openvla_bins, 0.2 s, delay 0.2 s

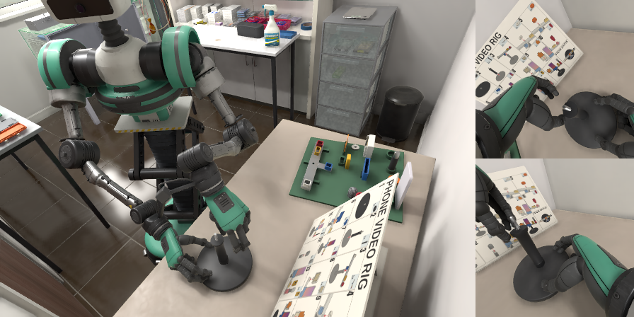R -83 275 743, 88 37 30, 2 60 -80, 72, tips 16 4 124, 24 90 126, 6 91 125, -10 40 66, -21 39 60. L -18 197 669, 12 73 67, -63 -46 62, 44, tips 16 -18 124, 23 -77 125, 7 -77 126, -10 -41 66, -22 -39 59. Base. Camera 721, -12 -73 -68

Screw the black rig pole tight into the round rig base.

128 128 128 128 128 128 196 128 128 128 128 128 128 128 128 128 128 128 128 128 128 128 125 128 127 128 128 128 119 128 128 128 128 128 128 128 128 128 128 128 128 128 128 128 128 128 128
